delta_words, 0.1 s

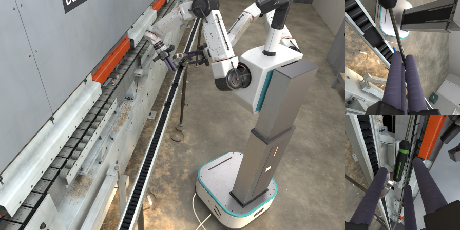R 134 767 1501, -79 48 39, -60 -44 -67, 56. L 41 795 1393, 55 79 -27, 71 -62 -35, 11. Camera 1837, 3 64 77, 100 -4 0

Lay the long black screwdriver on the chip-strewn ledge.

R right 40 up 11 away 17 tipnear 2 cw 2 tipright 2 L right 1 up 1 near 7 ccw 1 tipleft 1 close 11
